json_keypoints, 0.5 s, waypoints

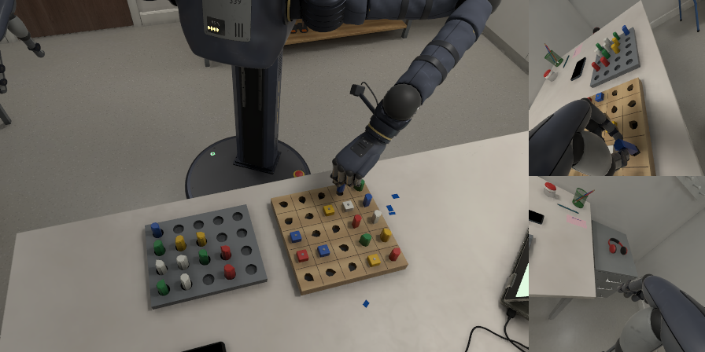R 475 -294 1062, 0 0 -100, 100 0 0, 96, tips 15 -12 123, 21 106 124, 4 106 125, -13 107 122, -28 104 102. L 351 363 814, 0 -1 -100, -81 59 0, 5, tips 15 -32 124, 16 -59 125, 7 -45 63, -10 -43 56, -22 -42 51. Camera 944 346 1526, -60 -18 -78, -30 96 1
{"right": {"points": [475.3, -294.3, 1182.1, 417.0, -294.2, 1062.2, 533.0, -294.2, 1062.0], "thumb": [14.9, -12.0, 123.1], "index": [21.1, 105.6, 124.2], "middle": [3.9, 106.3, 125.3], "ring": [-12.5, 106.7, 121.6], "little": [-28.1, 104.4, 102.2]}, "left": {"points": [351.8, 363.5, 933.9, 341.2, 369.9, 813.9, 361.5, 355.3, 813.9], "thumb": [15.0, -31.7, 123.9], "index": [15.8, -58.6, 125.0], "middle": [6.7, -44.9, 62.9], "ring": [-10.4, -42.5, 55.7], "little": [-22.0, -42.0, 50.9]}}

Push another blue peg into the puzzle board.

{"right": {"points": [475.3, -294.0, 1182.0, 417.2, -293.9, 1062.1, 533.2, -293.9, 1061.9]}, "left": {"points": [352.9, 359.4, 926.5, 344.2, 368.8, 806.7, 360.3, 357.0, 806.3], "thumb": [15.9, -44.6, 120.3], "index": [17.7, -46.4, 121.1], "middle": [6.6, -44.4, 63.1], "ring": [-10.6, -42.8, 55.3], "little": [-21.3, -41.3, 51.1]}}
